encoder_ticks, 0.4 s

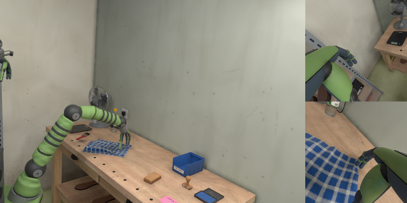R joints 66 5 5 89 18 37 -46, 382 -791 47, 2 -1 -100, 86 -51 2, 118, tips 15 -25 142, 23 107 144, 6 107 144. L joints -89 28 -60 34 -12 109 24, 361 19 508, 0 0 -100, -100 0 0, 118, tips 15 27 141, 23 -110 144, 6 -110 144. Torso joints 216. Camera -1447 -578 816, 95 -21 -21, -19 -98 10
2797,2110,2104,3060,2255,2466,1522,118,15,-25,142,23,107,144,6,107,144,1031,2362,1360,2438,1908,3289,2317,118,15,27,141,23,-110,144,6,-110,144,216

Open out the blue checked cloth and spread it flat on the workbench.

2743,2074,2125,3086,2176,2483,1607,81,15,-8,144,23,86,144,6,87,144,1031,2362,1360,2438,1908,3289,2317,118,15,27,141,23,-110,144,6,-110,144,216
